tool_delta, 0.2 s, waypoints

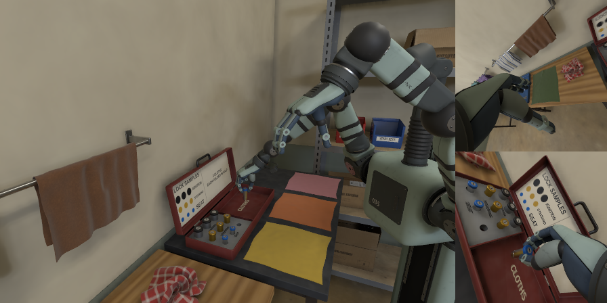R 63 483 994, -5 100 3, -100 -5 -1, 11, tips 13 27 104, 20 51 105, 5 49 105, -9 36 47. L 140 145 487, 0 100 0, 99 0 16, 81, tips 13 10 103, 18 -89 104, 3 -89 105, -11 -90 102. Base. Camera 616, -1 30 95, 100 2 0

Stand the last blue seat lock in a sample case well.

R542514497500501499489t501511497i499494498m500495498r500500500 L500500500500500500500 B500500500
